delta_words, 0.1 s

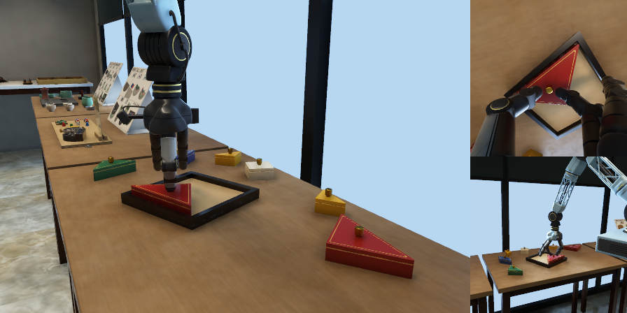R -141 270 826, 0 100 0, -15 0 99, 23, tips 0 -24 175, 30 105 172, 0 23 177, -30 105 172. Camera 346, 0 26 97, 100 0 0

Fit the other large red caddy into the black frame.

R right 12 up 20 near 7 cw 2 open 9t500494501i500515489m500504500r500515489
